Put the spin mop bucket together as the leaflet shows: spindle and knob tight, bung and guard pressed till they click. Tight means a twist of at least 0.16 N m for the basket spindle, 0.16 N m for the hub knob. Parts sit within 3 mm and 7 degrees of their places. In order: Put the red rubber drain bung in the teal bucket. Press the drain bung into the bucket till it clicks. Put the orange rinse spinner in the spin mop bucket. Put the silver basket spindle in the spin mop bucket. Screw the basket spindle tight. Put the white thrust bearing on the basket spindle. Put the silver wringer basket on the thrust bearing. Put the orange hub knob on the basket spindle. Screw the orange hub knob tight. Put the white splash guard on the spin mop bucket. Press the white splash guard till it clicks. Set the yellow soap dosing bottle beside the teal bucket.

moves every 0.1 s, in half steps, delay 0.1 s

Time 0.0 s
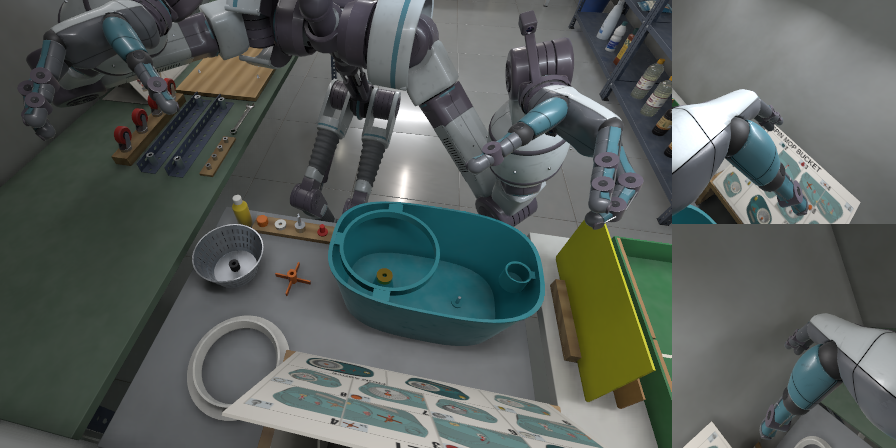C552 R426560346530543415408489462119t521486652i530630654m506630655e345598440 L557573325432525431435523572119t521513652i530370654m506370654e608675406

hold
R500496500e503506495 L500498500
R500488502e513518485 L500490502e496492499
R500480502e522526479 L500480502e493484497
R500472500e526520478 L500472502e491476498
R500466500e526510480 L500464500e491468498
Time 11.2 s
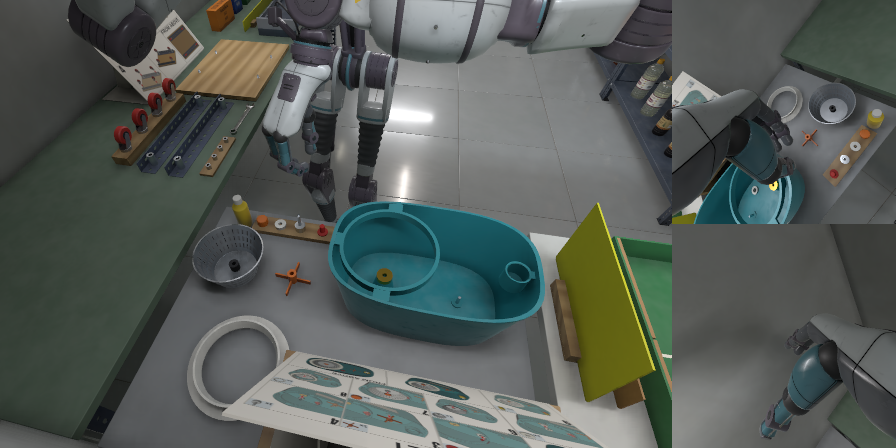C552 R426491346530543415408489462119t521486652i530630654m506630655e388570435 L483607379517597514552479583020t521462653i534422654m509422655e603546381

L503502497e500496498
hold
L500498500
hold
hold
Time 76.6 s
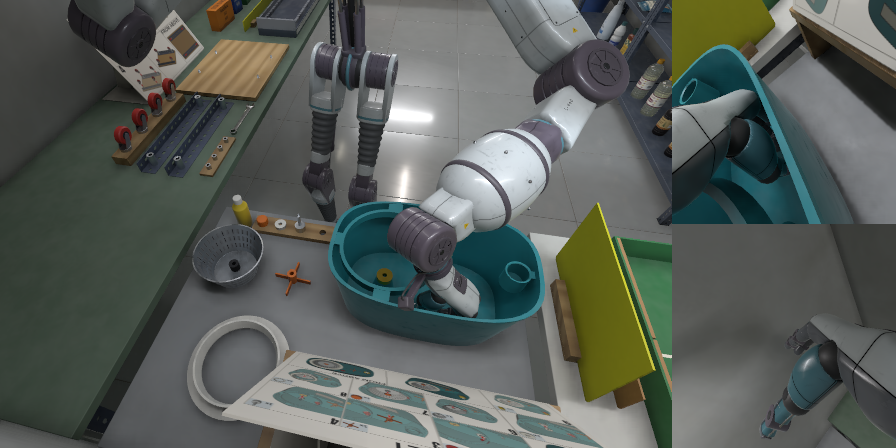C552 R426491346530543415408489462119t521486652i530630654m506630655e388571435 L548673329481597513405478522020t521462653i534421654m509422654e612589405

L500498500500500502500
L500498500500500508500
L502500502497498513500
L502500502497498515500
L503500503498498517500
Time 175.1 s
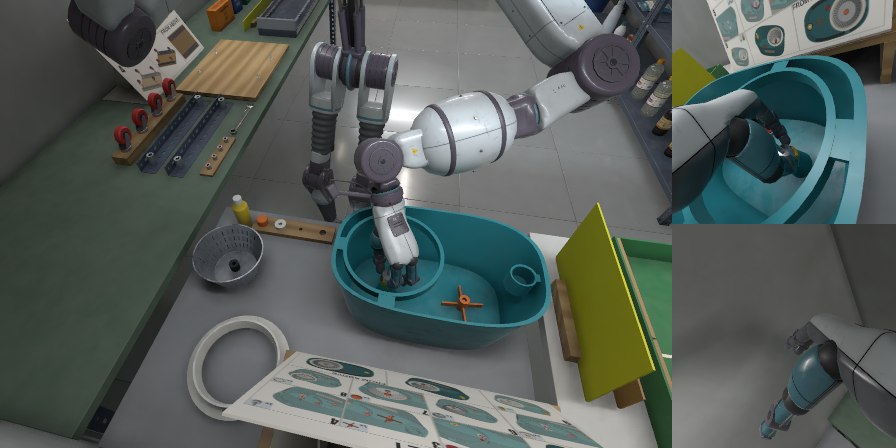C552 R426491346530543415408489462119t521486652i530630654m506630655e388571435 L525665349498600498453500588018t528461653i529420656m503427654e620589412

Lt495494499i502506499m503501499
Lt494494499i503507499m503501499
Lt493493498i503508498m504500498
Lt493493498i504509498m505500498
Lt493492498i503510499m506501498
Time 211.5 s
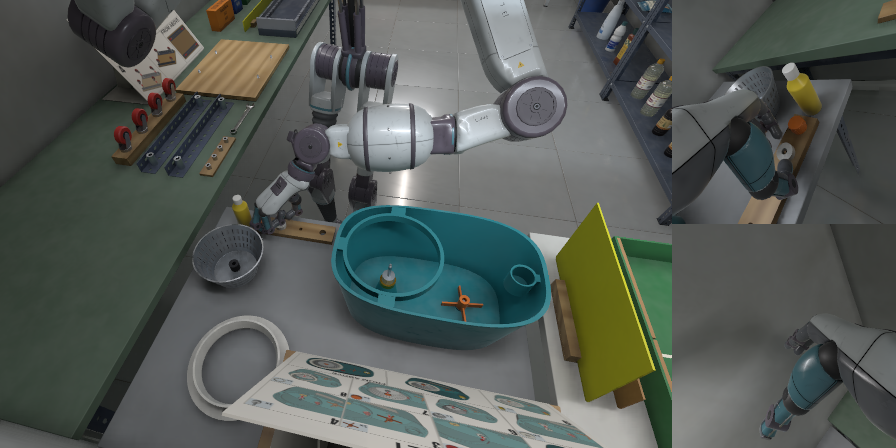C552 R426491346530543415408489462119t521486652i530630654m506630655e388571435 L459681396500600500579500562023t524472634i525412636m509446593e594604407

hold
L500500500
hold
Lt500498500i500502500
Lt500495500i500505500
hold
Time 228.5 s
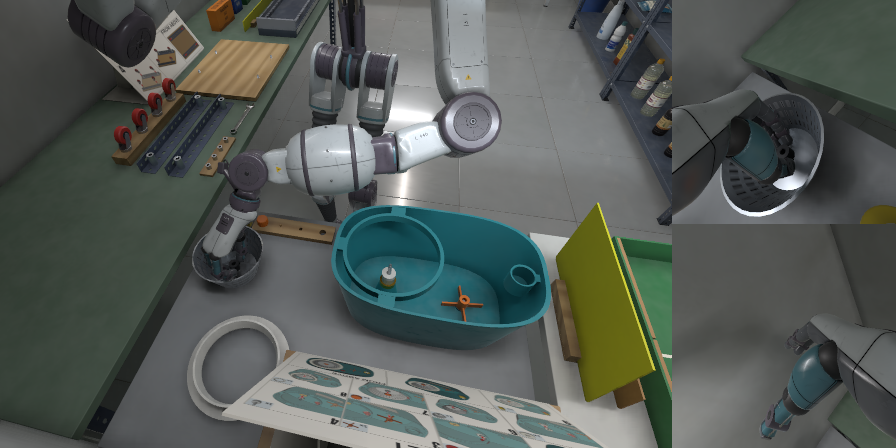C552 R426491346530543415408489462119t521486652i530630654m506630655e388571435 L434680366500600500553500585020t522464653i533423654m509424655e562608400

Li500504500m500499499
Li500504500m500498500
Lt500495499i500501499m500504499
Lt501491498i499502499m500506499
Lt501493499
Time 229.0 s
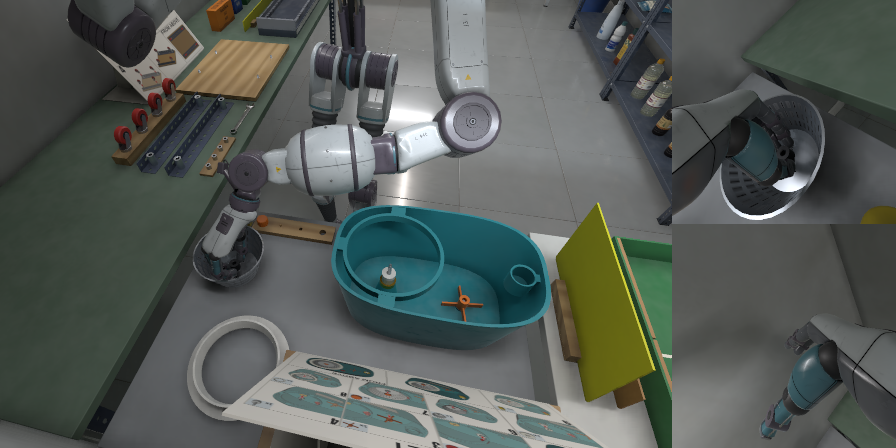C552 R426491346530543415408489462119t521486652i530630654m506630655e388571435 L434680366500600500553500585017t521464653i534426654m509426654e562608400

L500500500t501493499i499503499
Lt501492498i500504499m499505498
Lt501490498
hold
L500492500t501490498i499505499m500506498
L500478500
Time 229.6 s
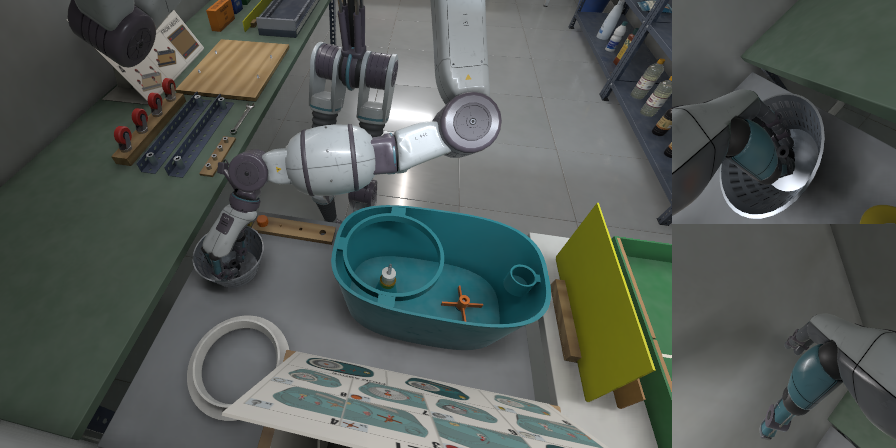C552 R426491346530543415408489462119t521486652i530630654m506630655e388571435 L434679366500600500553500585015t522462653i534427654m509427654e562608400

L500458500500498502500t500489497i499506498m500507497
L500440500500494502500t499487496i499507497m500508497
L502422500500490500500t500485496e502480483
L506406499500488498500m499508497e501474477
L516396497500486498500e505470476
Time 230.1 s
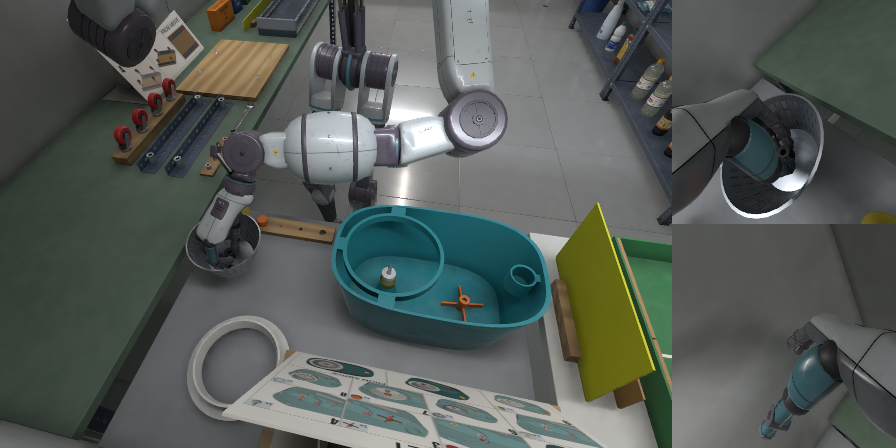C552 R426491346530543415408489462119t521486652i530630654m506630655e388571435 L434662366499600499547501588014t522461653i534427654m509427655e563604397

L526398496502486500500e512472479
L540402493502484500500e522472481
L555408490500484498500e531470483
L571422487500484498500e546470486
L583436484502484498500e559472491
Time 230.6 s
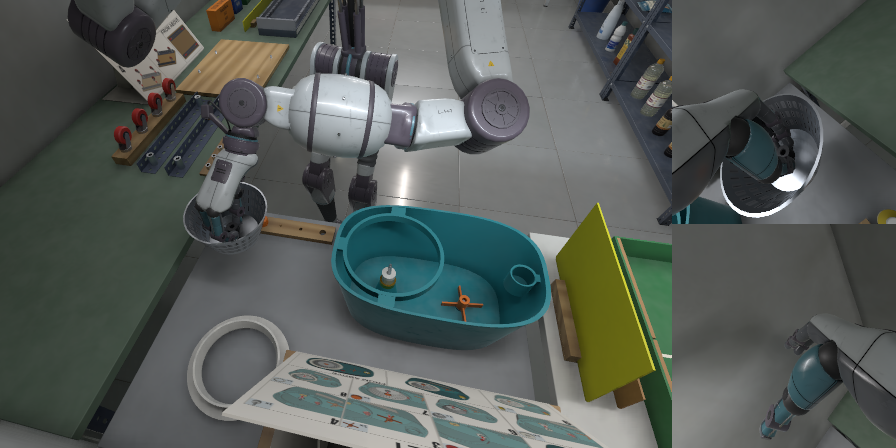C552 R426491346530543415408489462119t521486652i530630654m506630655e388571435 L444640364499600499536501593013t522461653i534427654m508428655e568599393

L592452482502484498500e571474499
L598464479502486500500e581472507
L602476478500488500500t499485495m500509496e591470513
L606490479502490498500e594470519
L606496481502492498500e595470522
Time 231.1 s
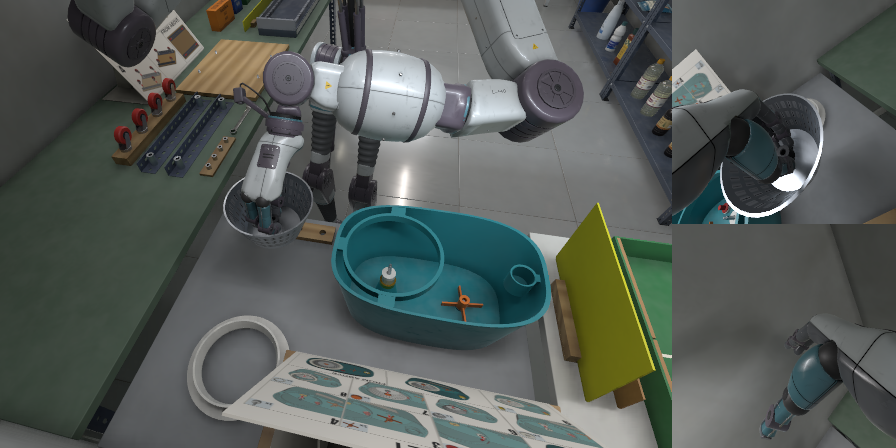C552 R426491346530543415408489462119t521486652i530630654m506630655e388571435 L472630359499600500523500597013t522461653i534427654m509428655e593590395

L606498479500490500500e594466527
L606498479500490500500e593462531
L606498479500490498500e589458534
L606498479500490498500e588452536
L604502481502492500500
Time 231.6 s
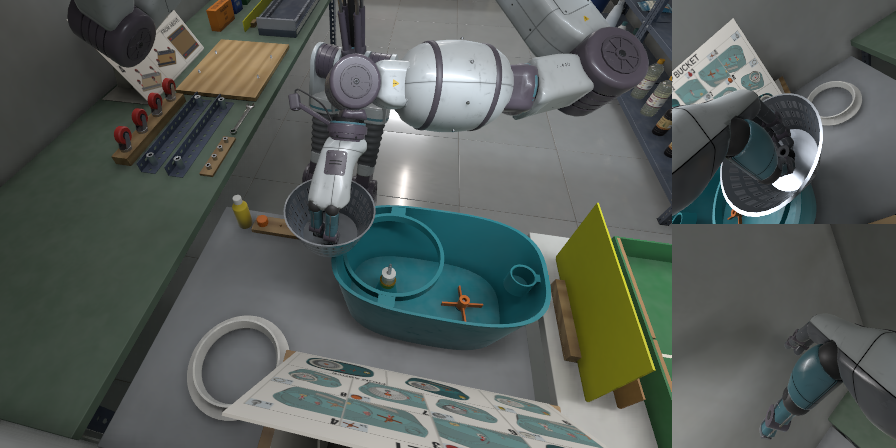C552 R426491346530543415408489462119t521486652i530630654m506630655e388571435 L500630353500600499515501599013t522461653i534428654m509428655e618579403

L602504480502490500500
L600516480502484500500
L584536482500478500500
L561558487500474498500t498486496
L536566494500472498500e500518510
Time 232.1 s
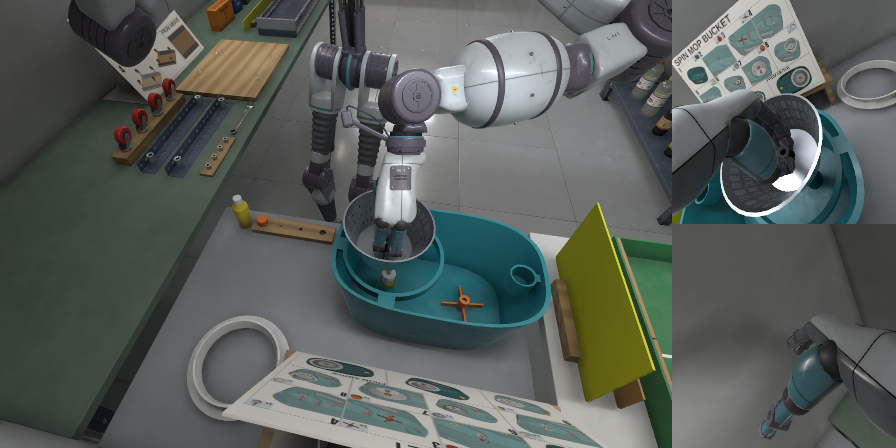C552 R427491346530543415408489462119t521486652i530630654m506630655e388571435 L523637348500600500499500600013t522461653i534428654m509428655e632572413

L516558497500476500500
L502536498498484500500
L498518500
hold
L500498502
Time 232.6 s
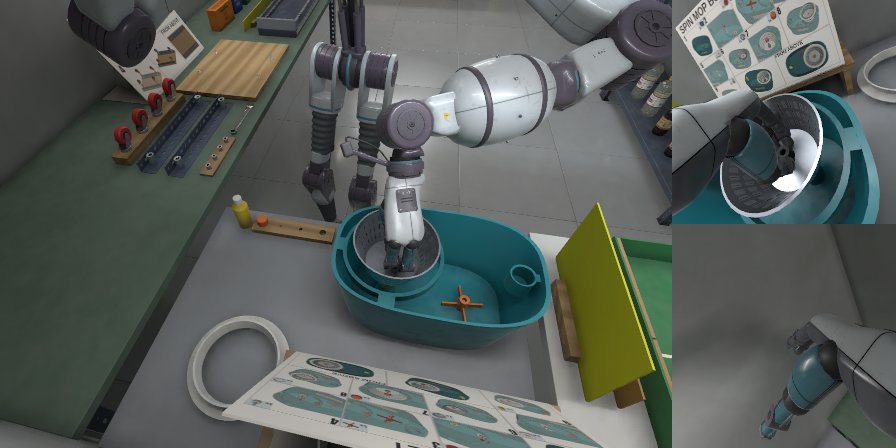C552 R426491346530543415408489462119t521486652i530630654m506630655e388571435 L525646348500600500487500599013t522461653i534428654m509428655e630576413

hold
hold
hold
L500502500
L498506500
L498510502
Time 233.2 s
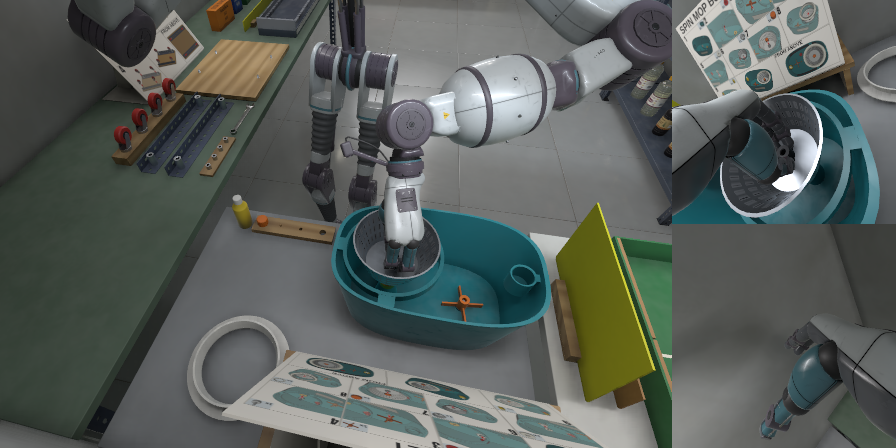C552 R426491346530543415408489462119t521486652i530630654m506630655e388571435 L525646348500600500487500599013t522461653i534428654m509428655e630577413

L498510502502500498500
L500510500
L500510498500500500500
L500510500t498485496i499505499
L500510500
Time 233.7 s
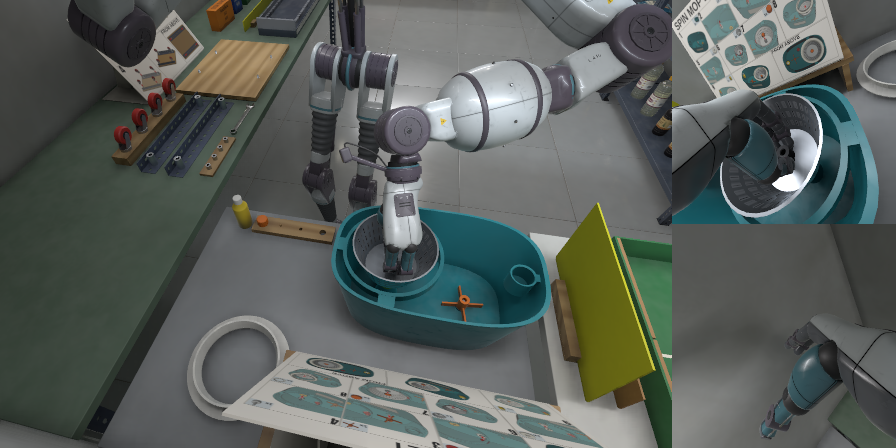C552 R426491345530543415408489462119t521486652i530630654m506630655e388571435 L525649348500600500487500599013t522461653i534428654m509428655e630578414

L500510500
L500510502
L500510502
L500510500
L500510500
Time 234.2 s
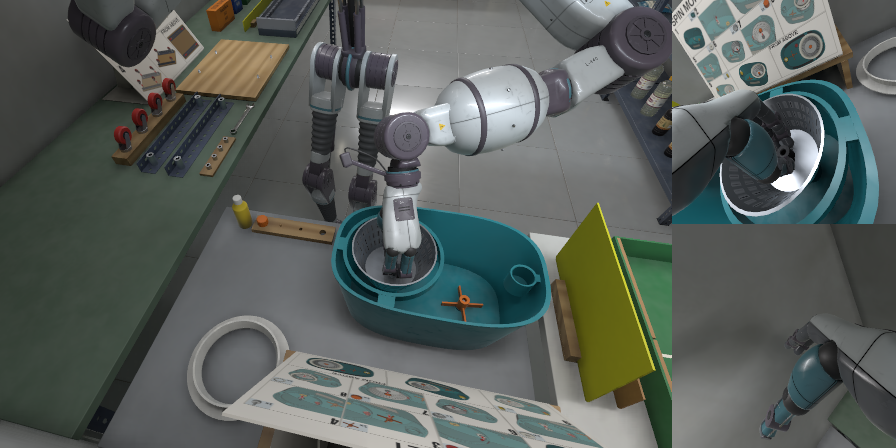C552 R426491346530543415408489462119t521486652i530630654m506630655e388571435 L525652348500600500487500599013t521461653i534428654m509427655e629579414

L500508500
L500508500
L500510500
L500510500
L500510500m499510495
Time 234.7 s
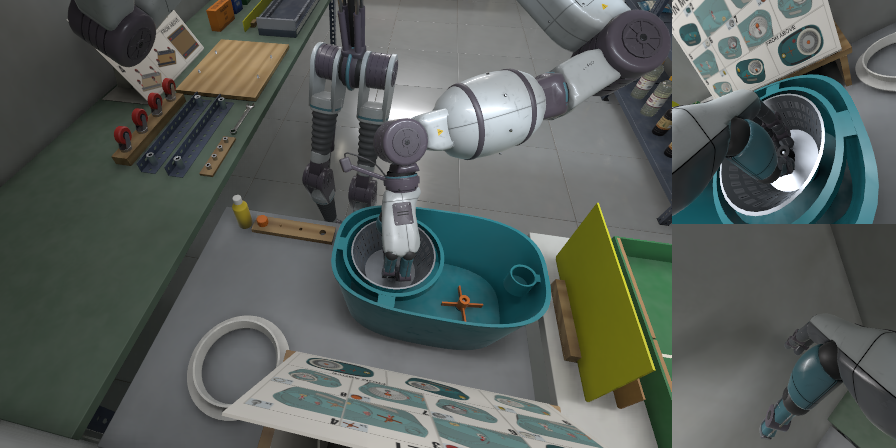C552 R426491346530543415408489462119t521486652i530630654m506630655e388571435 L525655348500600500487500599013t521461653i534428654m509427655e629581415

L500508500
L500510500
L500510500
L500508500
L500498500
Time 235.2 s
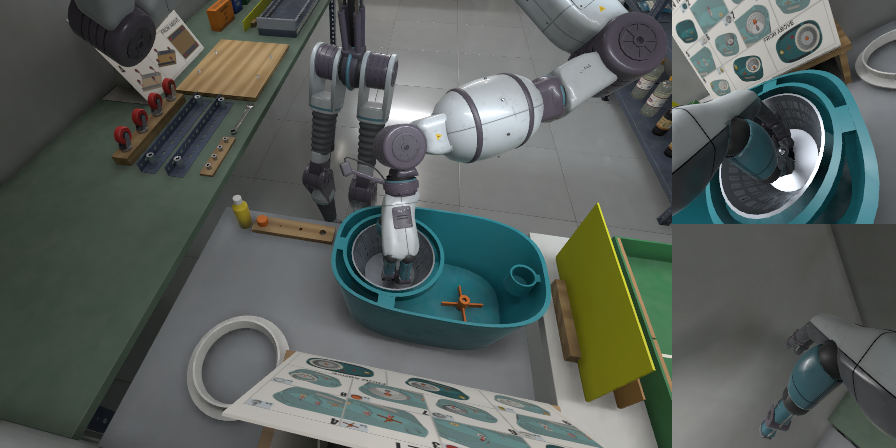C552 R426491346530543415408489462119t521486652i530630654m506630655e388571435 L525657348500600500487500599013t521461653i534428654m508428654e628582415

hold
hold
hold
hold
hold
L500500500t500489497i499504499m500507497
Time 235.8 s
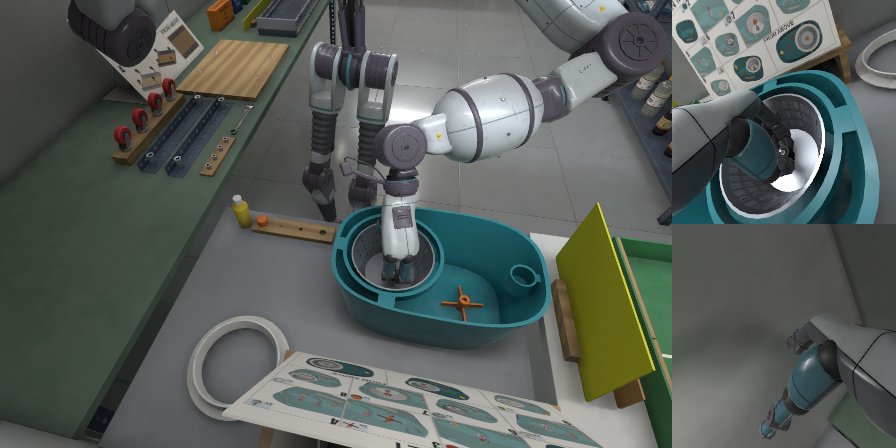C552 R426491346530543415408489462119t521486652i530630654m506630655e388571435 L525657348500600500487500599013t521461653i534428654m508428654e628582415

Lt500496499i500501500m500502499
Lt500501500i500499500m500499500
hold
Lt500501500i500499500m500499500
Li500499500
Lt500503500i500497500m500497500
Lt500505500i500492500m500492500
Lm500492500
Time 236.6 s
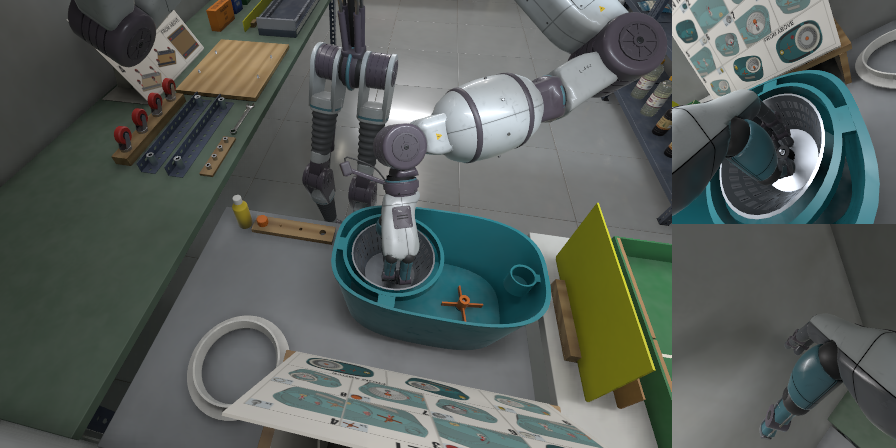C552 R426491346530543415408489462119t521486652i530630654m506630655e388571435 L525657348500600500487500599020t521465653i534425654m508424654e628582415

Lt500501500m500495500
Lt500498500
hold
hold
L500476500t500503500i500496500m501497500
L500448500500502500500t500505500i500495500m501495500
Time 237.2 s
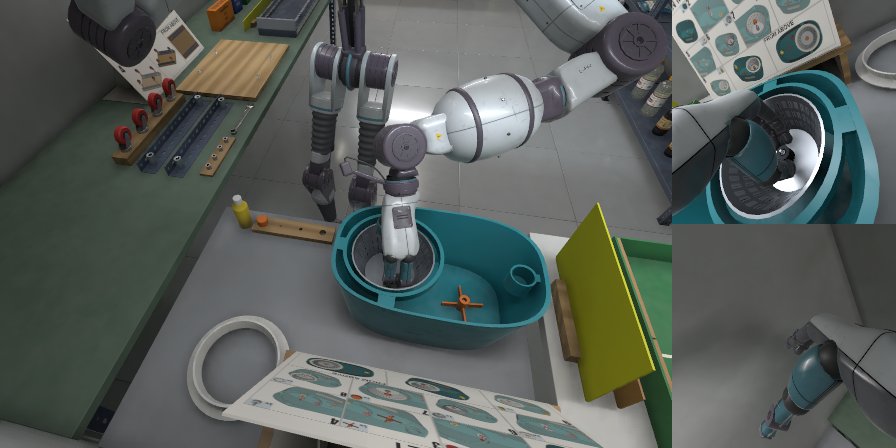C552 R426491346530543415408489462119t521486652i530630654m506630655e388571435 L525657348500600500487500599028t521466653i534418655m508418654e628582415

L496422501500510500500
L489412506500518500500m500498500
L469414519500522500500e507466484
L450424533502520500500e491482477
L430448546502516500500
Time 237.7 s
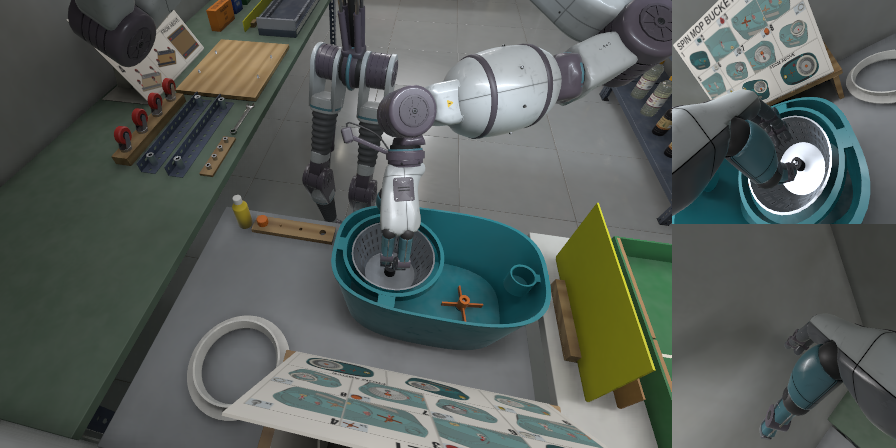C552 R427491346530543415408489462119t521486652i530630654m506630655e388571435 L522638350500600499498501600037t521471653i534413655m509413654e631574413

L417472553500512500500
L412492556502510500500
L410496556502508500500e430550470
L410498558500506500500e424550471
L411500560500506500500e419552475
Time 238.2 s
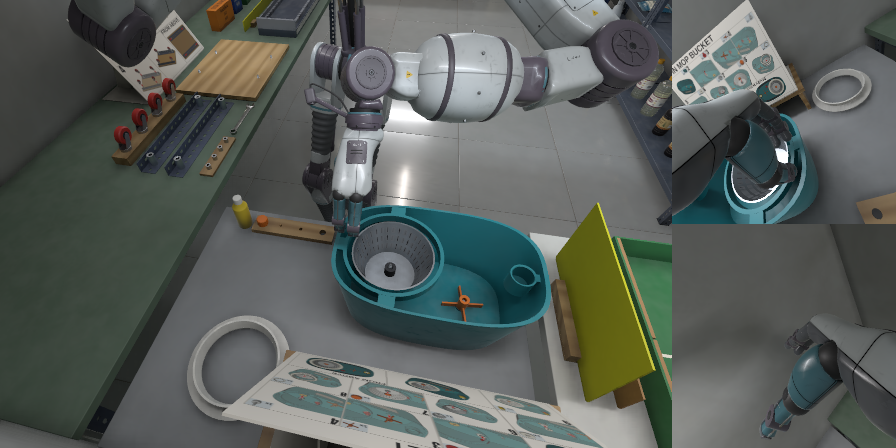C552 R426491346530543415408489462119t521486652i530630654m506630655e388570435 L499631365500600500509500600037t521471653i534413655m509413654e614585404

L411502560500508500500e415552477
L410500556500508500500e412548480
L410500558500506500500e406544483
L410498558500506500500e405542486
L412504558500508500500e405540488
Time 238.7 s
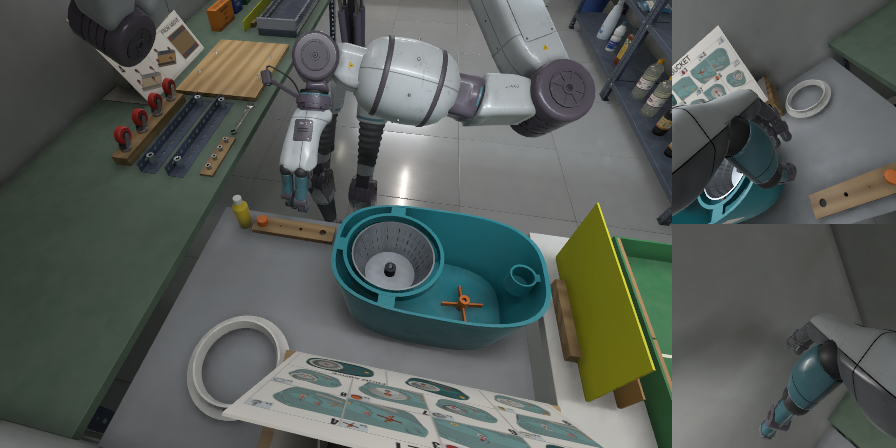C552 R426491346530543415408489462119t521486652i530630654m506630655e388570435 L475630381500600500515500599037t521471653i534413655m509413654e590598400

L414510557500508500500e407538494
L417520553500510500500e416534500
L423534549500512500500e430530507
L438558542500514500500e452528514
L450572533500516502500e475526518
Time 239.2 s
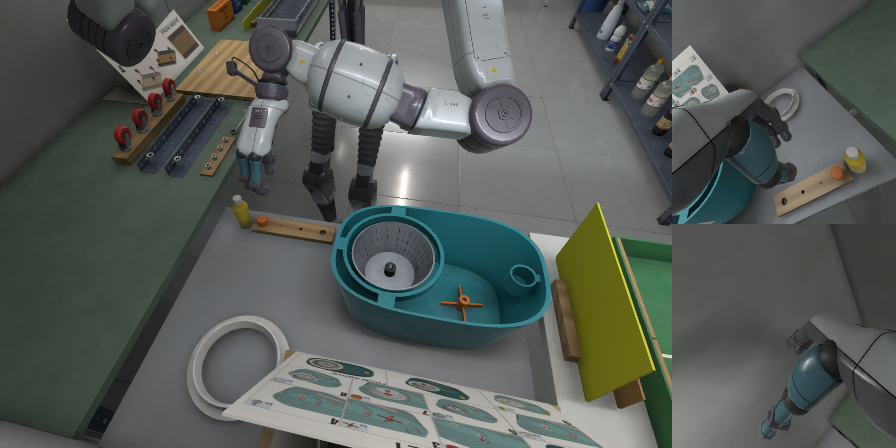C552 R426491346530543415408489462119t521486652i530630654m506630655e388571435 L453636395500600500524500597037t521471653i534413655m509413654e570607400

L468582521500516502500e498520519
L482584512500514502500e512516518
L495574505500512502500
L500558500500510502500
L502532500
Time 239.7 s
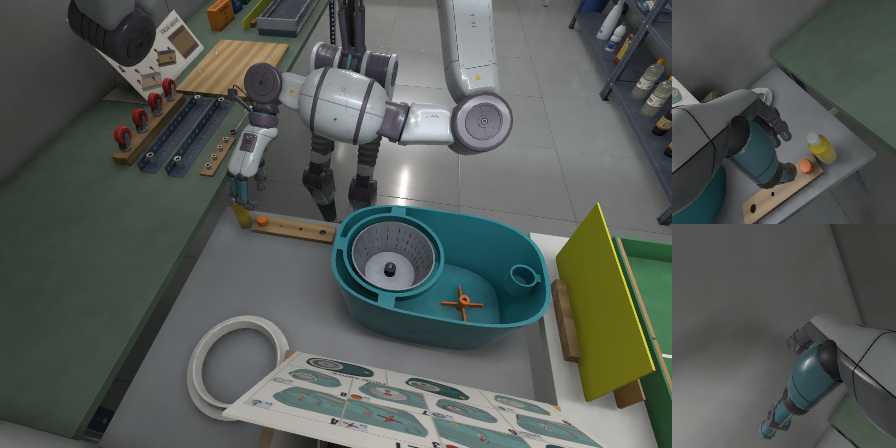C552 R426491346530543415408489462119t521486652i530630654m506630655e388571435 L447656399501600500536500593037t521471653i534413655m509413654e570611404

hold
hold
hold
L500526498
L500552498
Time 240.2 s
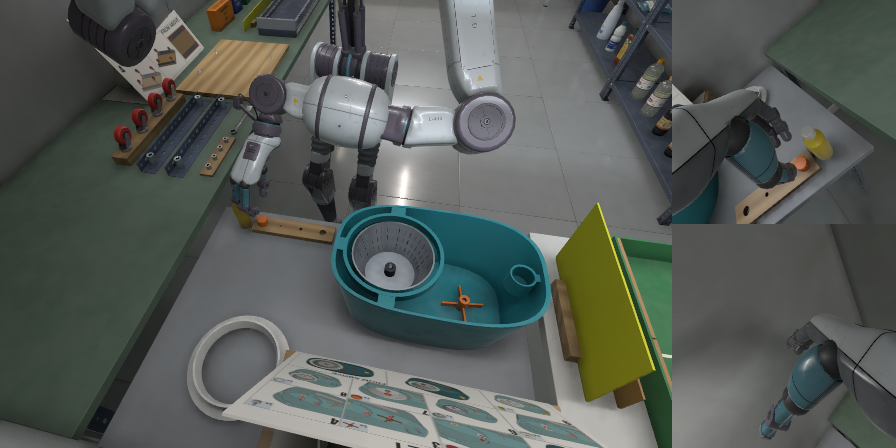C552 R426491346530543415408489462119t521486652i530630654m506630655e388571435 L447659399500600500538500593037t521471653i534413655m509413654e571611405

L500564500e505512513
L500560500e503510512
L500552498e503510512
L500544500e503510512
L500524500
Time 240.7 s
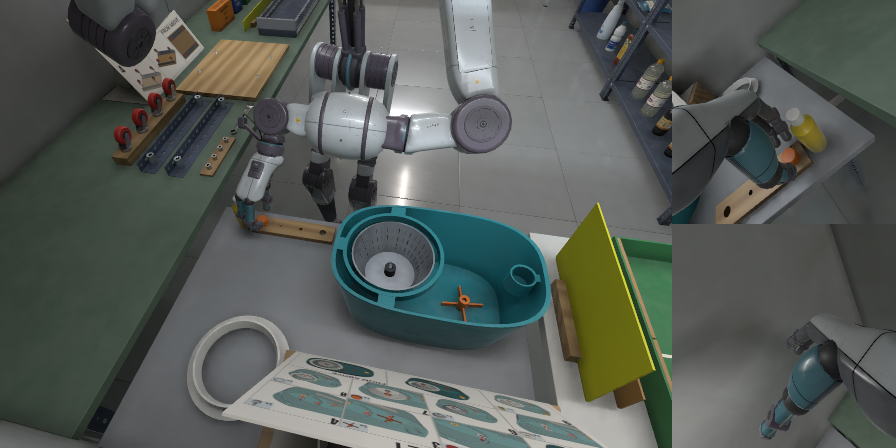C552 R426491346530543415408489462119t521486652i530630654m506630655e388571435 L447675399500600500537500593037t521471653i534413655m509413654e572615409

hold
hold
hold
Lt500496500i499504500m500504500
Lt500494500i499505500m500505500
Li500505500m500505500
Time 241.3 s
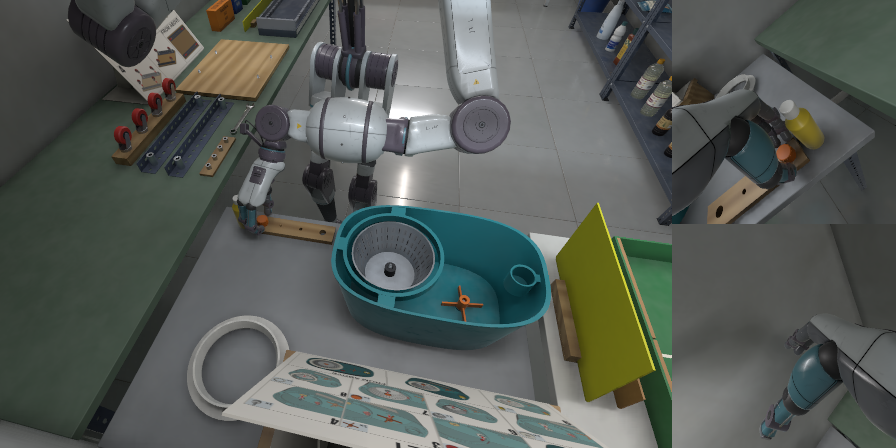C552 R426491346530543415408489462119t521486652i530630654m506630655e388571435 L447677399500600500537500593034t521469653i534415655m509415655e572615409

Lt500495500i500505500m500505500
Lt500496500i500505500m500505500
Lt500496500i500505500m500505500
Lt500501500i500505500m500505500
Lt500497499i500501499m500501499
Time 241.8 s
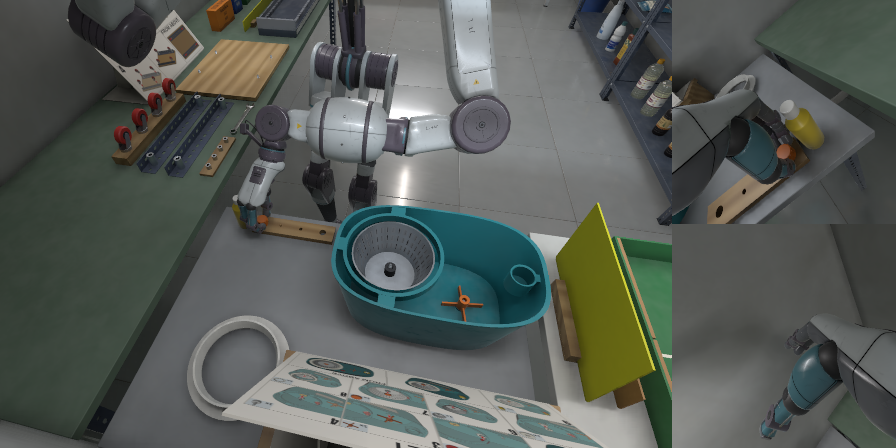C552 R426491346530543415408489462119t521486652i530630654m506630655e388571435 L447677399500600500537500593021t521464654i534422655m509422655e572615409

Lt501493498i499502499m500501499
Lt501488497i499502499m500502498
Lt501490498i499503499
Li500505499m499505498
hold
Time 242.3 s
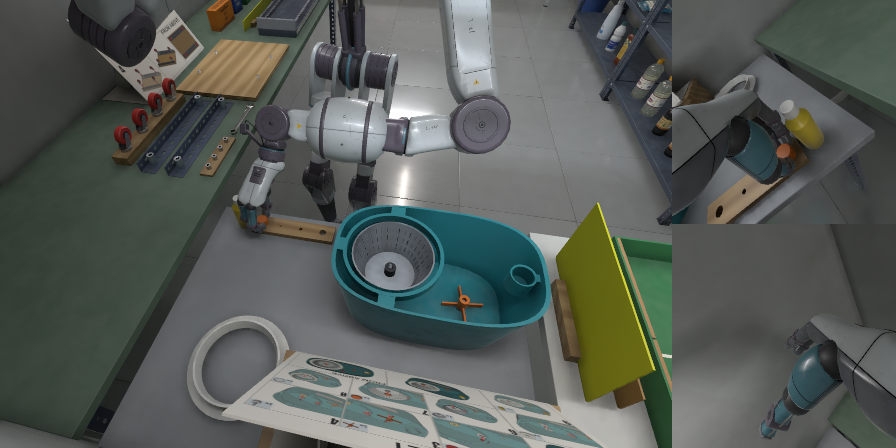C552 R426491346530543415408489462119t521486652i530630654m506630655e388571435 L447677399500600500537500593020t522462653i533422655m509422654e572615409

hold
Lm500504499
L500494500
L500478500
L500460500500498500500
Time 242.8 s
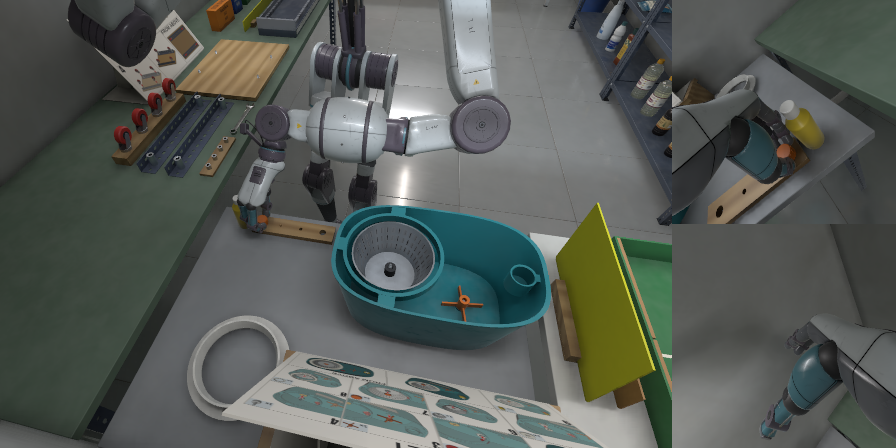C552 R426491346530543415408489462119t521486652i530630654m506630655e388571435 L447676399500600500537500593019t522462653i534422655m509423654e572615409

L500444500500492500500e491492488
L504426499500486500500e486490485
L507408494500482498500e482488483
L516398488500482498500e484486483
L525398482500480498500e492484481
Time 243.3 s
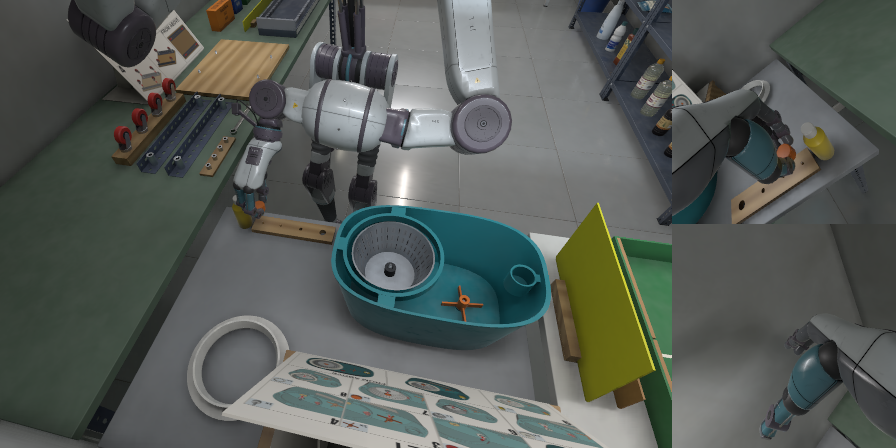C552 R426491346530543415408489462119t521486652i530630654m506630655e388570435 L448657398499600500528501596019t522462653i534422655m509423654e570612405

L540408475500478498500e504482481
L552416466500478498500e518476480
L567430459502480498500e535474482
L575446451500480498500e552472487
L582462445500482498500e566470492
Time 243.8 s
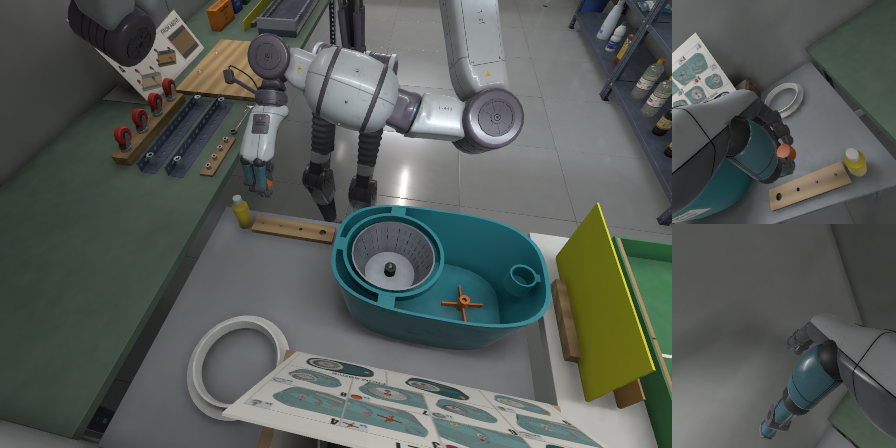C552 R426491346530543415408489462119t521486652i530630654m506630655e388571435 L461635390499600500509500600019t522462653i534422655m509423654e577606401

L588472442500484498500e577466498
L590484442500486498500e583466505
L590494442500486500500e586464510
L590500442500488500500
L590500442500488498500
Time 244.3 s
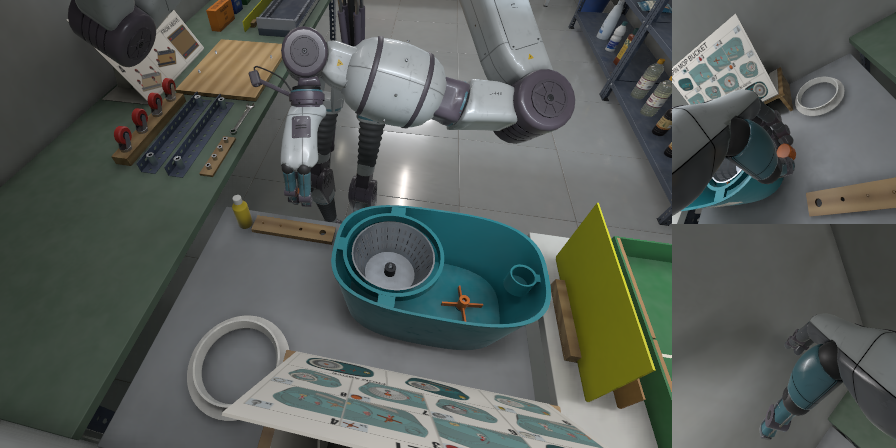C552 R426491346530543415408489462119t521486652i530630654m506630655e388571435 L482630377499600499497501600019t522462653i534422655m509423654e594598402

L590498442500488498500
L590498442500488500500e580452520
L590502444500488500500e578448520
L590502442500488500500e570452522
L584514445500482500500e556466523
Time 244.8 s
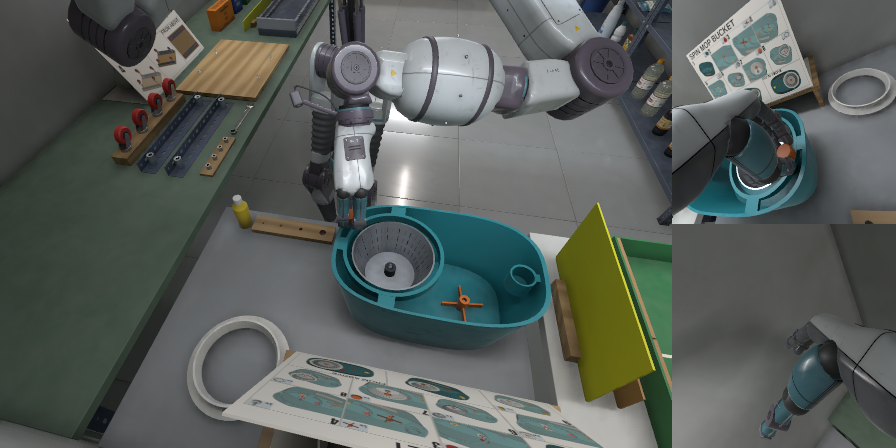C552 R426491346530543415408489462119t521486652i530630654m506630655e388571435 L508630360500600500485500599019t522462653i534422655m509423654e619585408

L577526451498476500500e539480520
L561540460498472500500e520498516
L540552475500468498500e498518511
L519550486498470498500
L507542494498476498500
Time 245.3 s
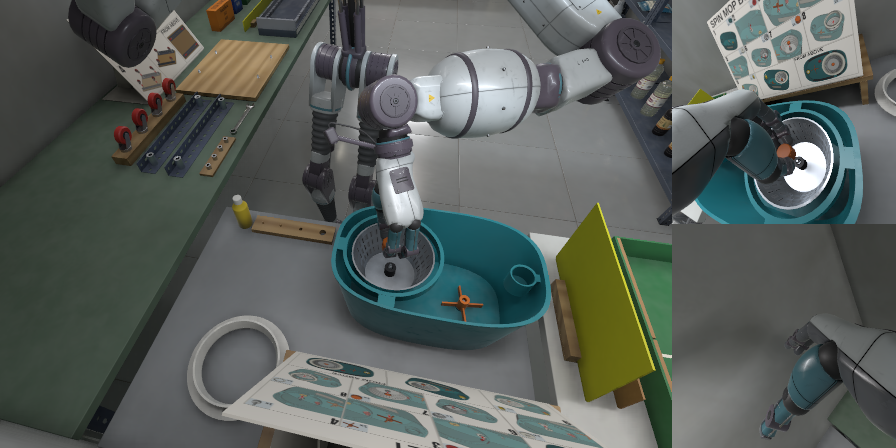C552 R427491346530543415408489462119t521486652i530630654m506630655e388571435 L524638350500600500465500594019t522462653i534422655m509423654e624584412

L502530500500486498500
L498512500500494500500
hold
hold
hold
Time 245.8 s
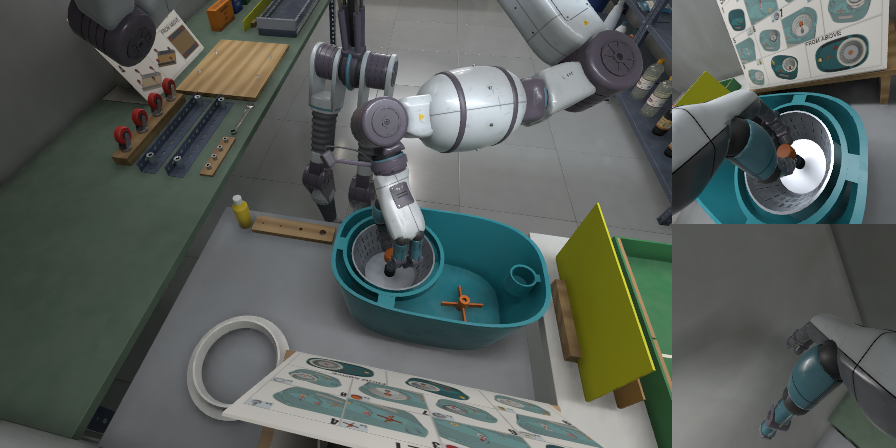C552 R426491346530543415408489462119t521486652i530630654m506630655e388571435 L525644349500600499454501589019t522462653i534422655m509423654e621588413

L500502500
L500506500
L500510500
L500510500t500492498i498505498
L500510502
L500510502500500498500
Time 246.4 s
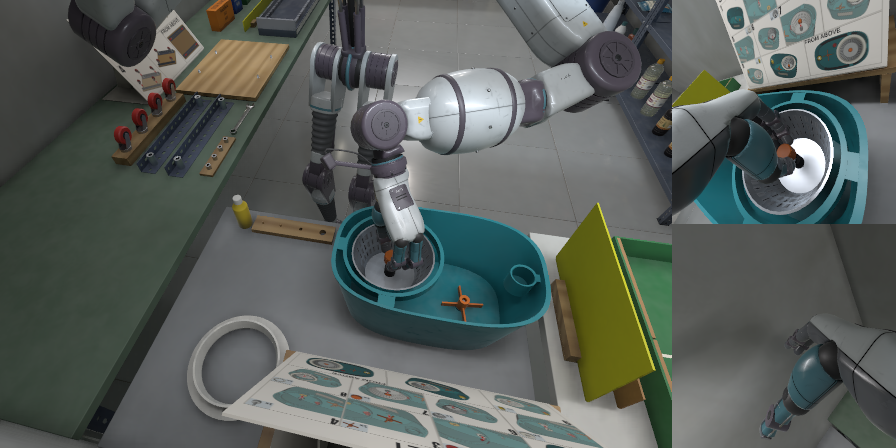C552 R426491346530543415408489462119t521486652i530630654m506630655e388571435 L525646349500600499454501589019t521462653i534423655m509423654e621589413

L500510500
L500510500
L500510500
L500512500
L500510500
